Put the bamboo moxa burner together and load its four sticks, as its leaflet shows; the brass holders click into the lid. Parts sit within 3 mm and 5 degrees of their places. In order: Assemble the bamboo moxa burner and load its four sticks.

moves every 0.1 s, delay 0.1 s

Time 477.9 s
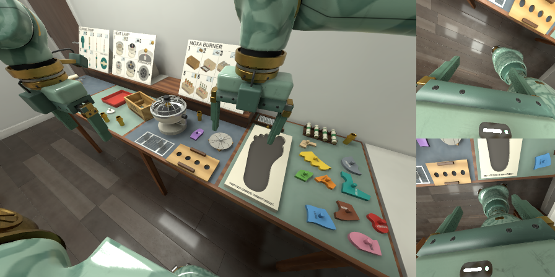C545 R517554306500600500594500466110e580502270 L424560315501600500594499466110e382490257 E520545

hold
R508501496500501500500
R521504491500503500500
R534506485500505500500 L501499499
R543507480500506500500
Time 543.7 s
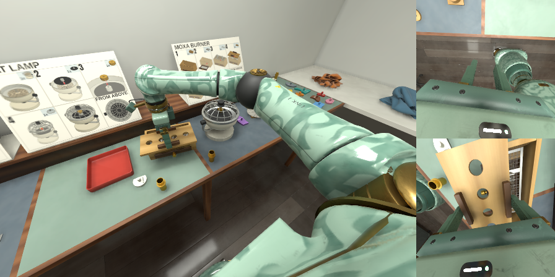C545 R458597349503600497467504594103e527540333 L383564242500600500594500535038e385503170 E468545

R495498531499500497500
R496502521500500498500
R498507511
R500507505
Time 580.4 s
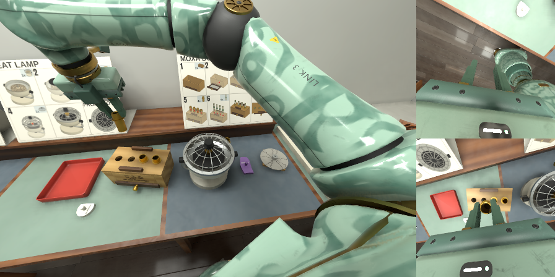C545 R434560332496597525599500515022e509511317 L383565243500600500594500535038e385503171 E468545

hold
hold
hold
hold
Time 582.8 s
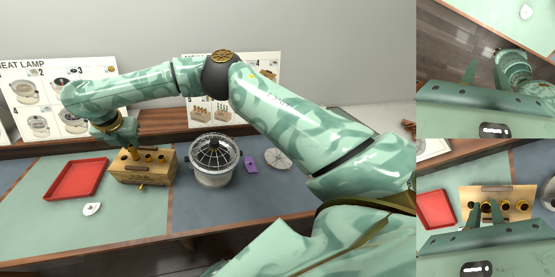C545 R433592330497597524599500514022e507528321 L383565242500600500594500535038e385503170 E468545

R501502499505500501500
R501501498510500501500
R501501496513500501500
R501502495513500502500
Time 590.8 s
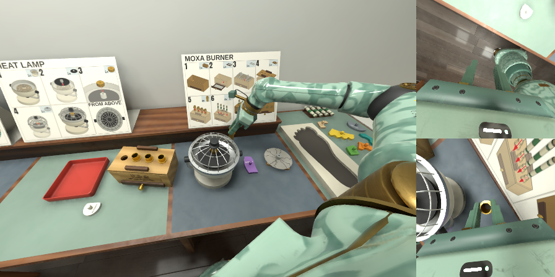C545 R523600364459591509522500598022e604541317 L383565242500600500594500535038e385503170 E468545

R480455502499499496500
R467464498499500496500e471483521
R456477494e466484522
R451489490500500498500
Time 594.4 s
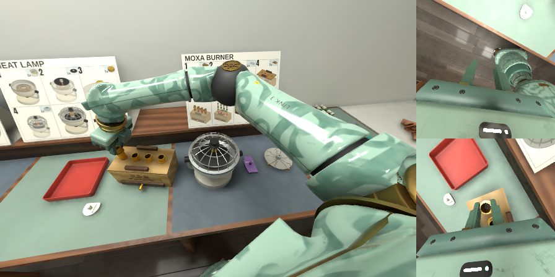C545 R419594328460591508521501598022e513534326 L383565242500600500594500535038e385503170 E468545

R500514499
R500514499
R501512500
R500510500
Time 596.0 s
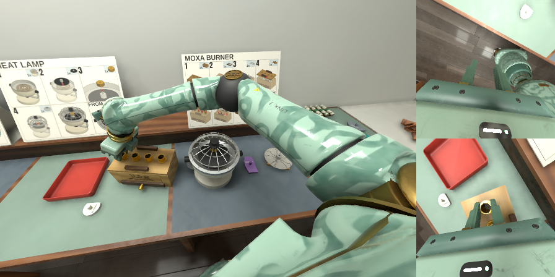C545 R419602327457590508521501598025e514539327 L383565242500600500594500535038e385503170 E468545

hold
hold
R501498499
R501487500e500489500
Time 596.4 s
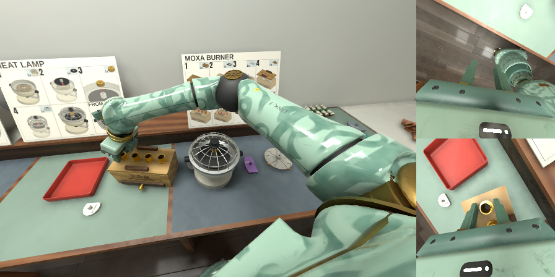C545 R419602327457590508521501598035e514539327 L383565242500600500594500535038e385503170 E468545

R505475502500498499500
R520473508500493496500
R535476514500488493500
R542479519500485491500
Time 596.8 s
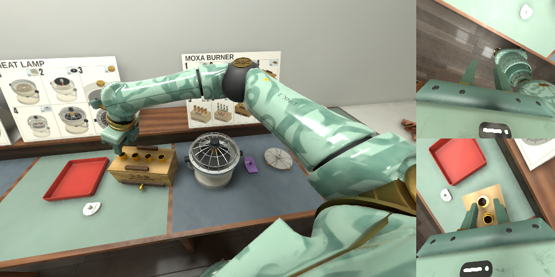C545 R425592330460592506514500599035e518533329 L383565242500600500594500535038e385503170 E468545

R544478520500483491500
R545479519501484491500
R545478519501484491500
R546478519501484491500
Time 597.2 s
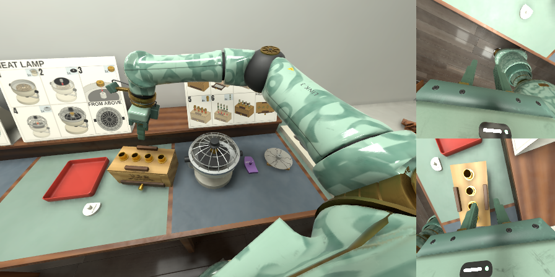C545 R444583339471596499490498599035e531529333 L383565242500600500594500535038e385503170 E468545

R547478519502484491500
R546478517503484491500e525483500
R547477517504484491500e525483499
R547477516504484492500
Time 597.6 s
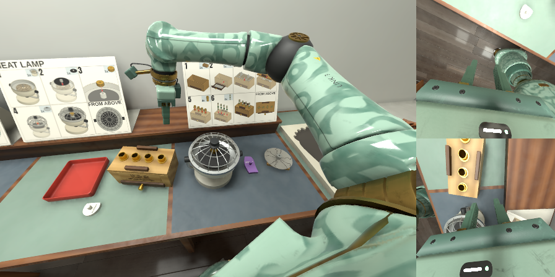C545 R464573347484599497466497594035e543523335 L383565242500600500594500535038e385503170 E468545

R547477516505484492497
R548477515506484492500
R547477514506484493500
R547477514506484493500
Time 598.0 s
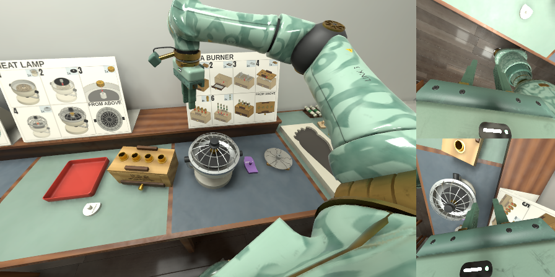C545 R485563354494600503444494583032e556519334 L383565242500600500594500535038e385503170 E468545

R547477514506484493500
R547477514507484493500
R547477514507484493500
R547477514507484493500
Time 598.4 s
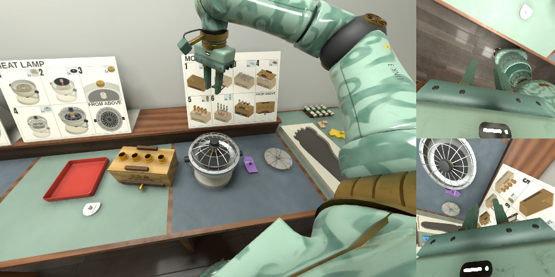C545 R505553361501599513425493566032e569516331 L383565242500600500594500535038e385503170 E468545

R547477515507485494497
R546477515507485494497
R545476516507484493500
R543477519507484494500
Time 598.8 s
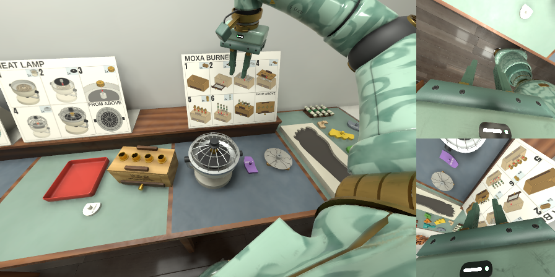C545 R525542367505597524411494545029e582516327 L383565242500600500594500535038e385503170 E468545

R541478522507485495500e521502489
R539479526508485495500
R536479528509484496500
R534480531509484496500
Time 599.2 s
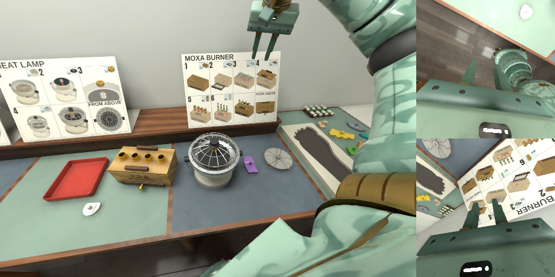C545 R542533378505593535402497522029e591517323 L383565242500600500594500535038e385503170 E468545

R532481534509485497500
R528482537509485498500
R525483537509485498500
R519487531507488499500
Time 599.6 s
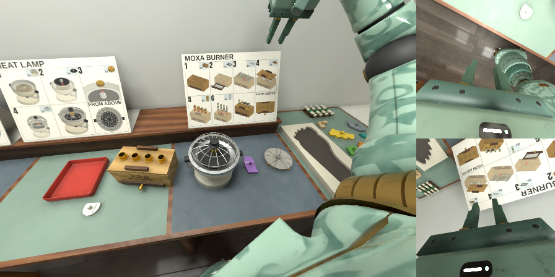C545 R555524393498588547400498498029e592522323 L383565242500600500594500535038e385503170 E468545

R512491523505492499500
R505495512504496499500
hold
hold
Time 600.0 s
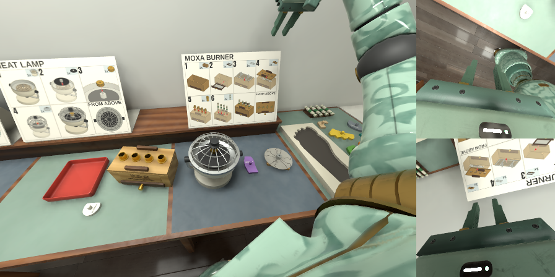C545 R560521401493586551401500487029e590522325 L383565242500600500594500535038e385503170 E468545

hold
hold
B499497500
B497493500
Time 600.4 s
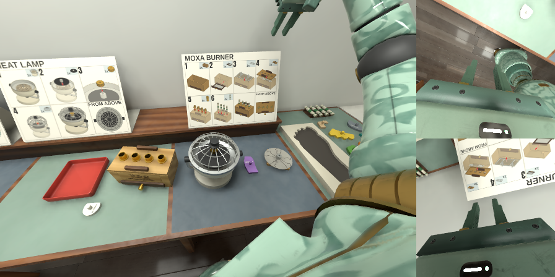C545 R560521401493585552401500487029e590522325 L383565242500600500594500535038e385503170 E468545

B495488500
B492482500
R502500500 B490477500
B488472500
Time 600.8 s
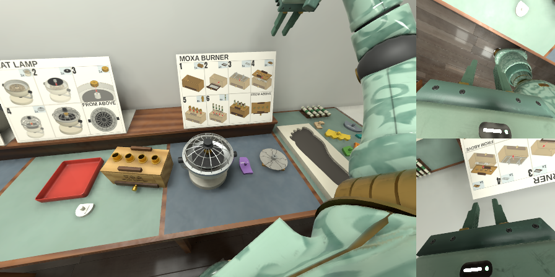C545 R560521401494585552401500487029e589522325 L383565242500600500594500535038e384503170 E468545

B487468500
B485464501
B483461500
B482458500
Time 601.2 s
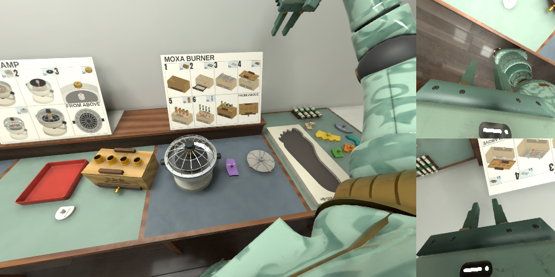C545 R560521402494585552401500487029e588522325 L383565242500600500594500535038e383503170 E468545

B481456500
B480454500
B481454500
B480453501
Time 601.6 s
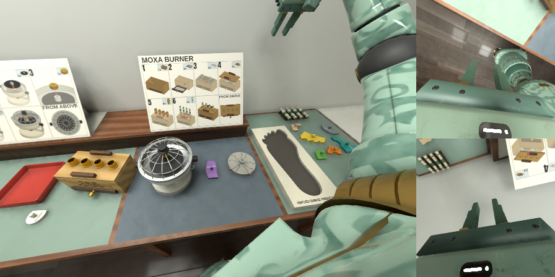C545 R560521402493585552401500487029e587522325 L383565242500600500594500535038e382503170 E468545

B480453501
B480454500
B481455500
B482457500
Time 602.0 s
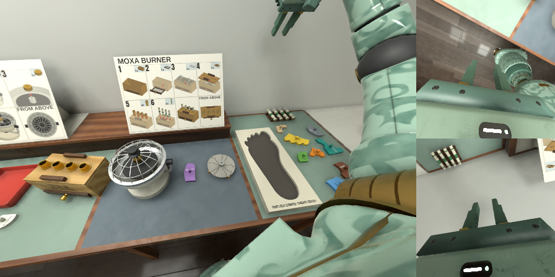C545 R560521402493585552401500487029e587522325 L383565242500600500594500535038e382503170 E468545

B483459500
B484463500
B485466500
B487470500
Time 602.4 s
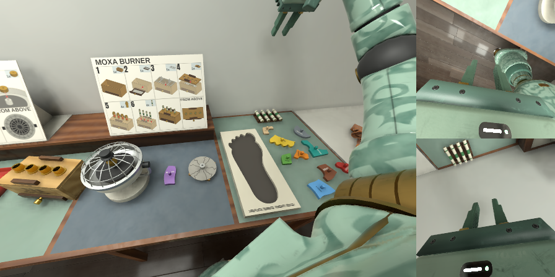C545 R560522402493585552401500487029e588522325 L383565242499600500594501535038e383503170 E468545

B490475500
B492480500
B493484500
B495490500
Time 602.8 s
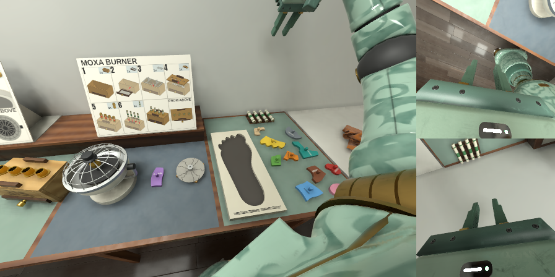C545 R560522402493585552401500487029e589522325 L383565242500600500594501535038e384503170 E468545

B498495500
hold
hold
hold
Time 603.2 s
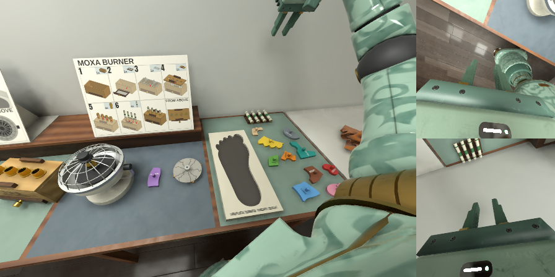C545 R560521402493585552401500487029e590522325 L383565242500600500594500535038e385503170 E468545

hold
R501513500
R500529501
R500541502
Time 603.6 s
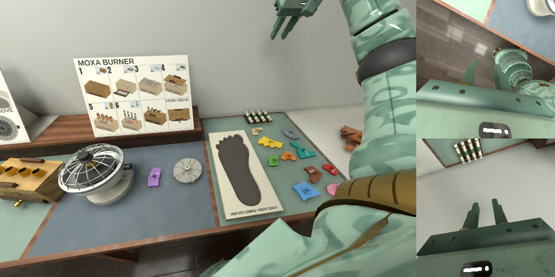C545 R560526402494585552401500487029e591524325 L383565242500600500594500535038e385503170 E468545

R501549502
R501552502
R500552502
R500552501
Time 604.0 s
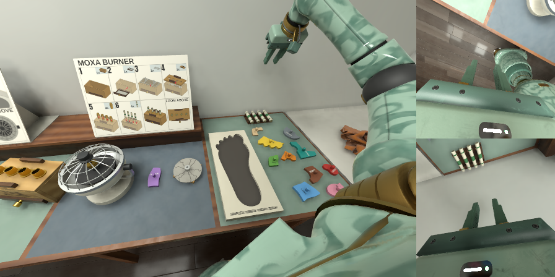C545 R560547403494585552401500487029e599533321 L383565242500600500594500535038e385503170 E468545

R500553501
R500552502500499501500
R500551502
R501553502
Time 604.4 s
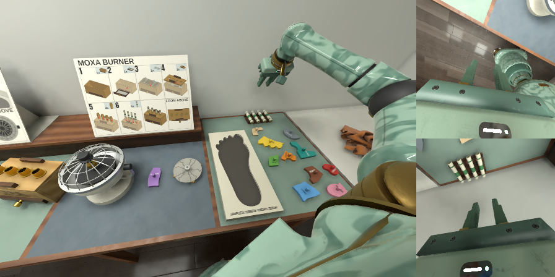C545 R560571404493585552401500487029e604540317 L383565242500600500594500535038e385503170 E468545

R500552502
R501552502
R501552502
R500551502e496508503
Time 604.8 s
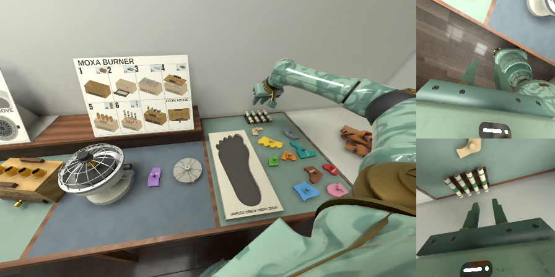C545 R560595405493585552401500487029e605544316 L383565242500600500594500535038e385503170 E468545

R500549502500499500500e493508506
R500538502
R501527501
R500514500
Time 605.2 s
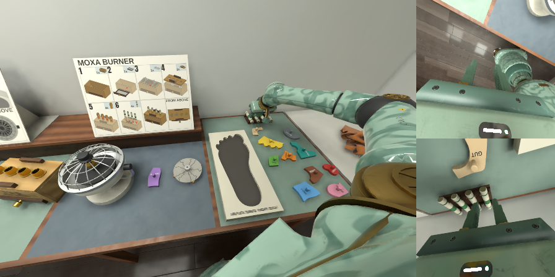C545 R560614405492585552401500485029e603548318 L383565242500600500594500535038e385503170 E468545

R500503500
hold
hold
R501510498
R501520496499500499500
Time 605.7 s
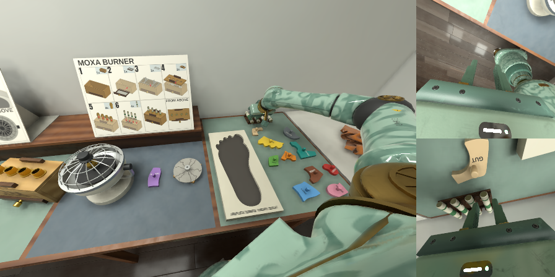C545 R560617406492585552401500486029e602549318 L383565242500600500594500535038e385503170 E468545

R501520497
R500515499
R500509499
hold
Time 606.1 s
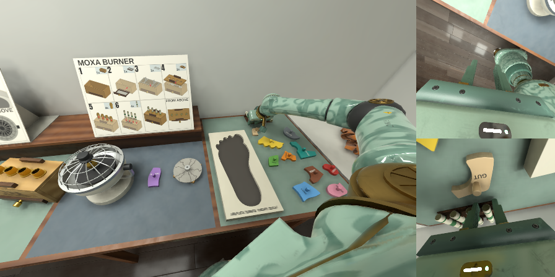C545 R561625405493586551401501485029e601552319 L383565242500600500594500535038e385503170 E468545

hold
R500499500500500500471
hold
hold
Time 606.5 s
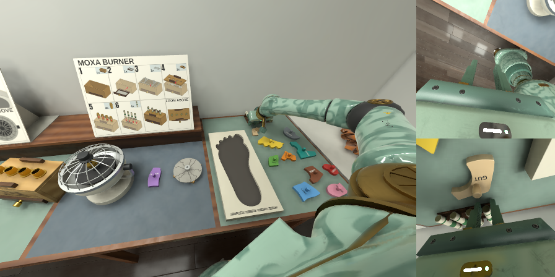C545 R561625405493586551401501485016e601552319 L383565242500600500594500535038e385503170 E468545

hold
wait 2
R499488498
R497476496499502501500
R491474490496508502500
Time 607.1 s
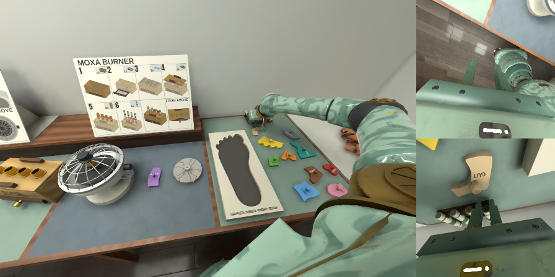C545 R560622404493586551401501486016e601551319 L383565242500600500594500535038e385503170 E468545

R483478484493513503500
R479479482491515503500
R478479480490515503500
R477478479490516503500
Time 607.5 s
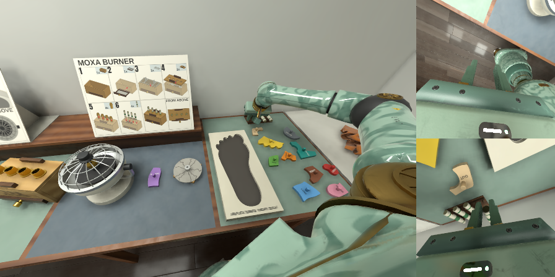C545 R553612397498590543400496505016e601548319 L383565242500600500594500535038e385503170 E468545

R478478480491516503500
R477478480491516504500
R478478480491516504500
R477478479490516503500
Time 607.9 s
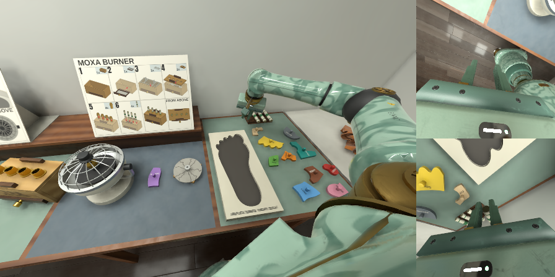C545 R543602389502595530405492530016e597546323 L383565242500600500594501535038e385503170 E468545

R476478479490516503500e484489511
R475480480491516504500
R474480480491517505500
R473482481491516505500
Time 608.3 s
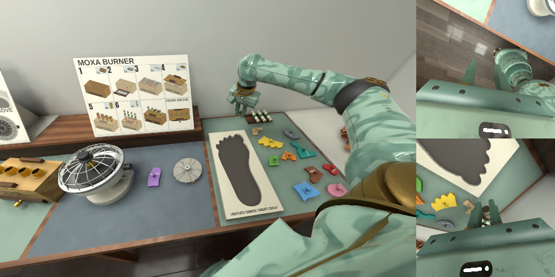C545 R533593380502599517416493553016e591542327 L383565242500600500594500535038e385503170 E468545

R471483481492516505500
R471485482492516506500
R470486482493516507500
R469488484494516507500
